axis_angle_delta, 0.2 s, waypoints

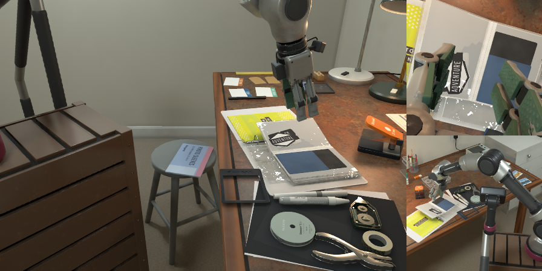R 624 581 130, 12 28 -95, 82 -57 -6, 56. Camera 979 -101 440, -63 62 -47, 70 71 -1

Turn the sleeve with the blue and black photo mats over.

position: 3.0 -2.2 -1.8; rotation: -0.40 0.78 0.48 7.2
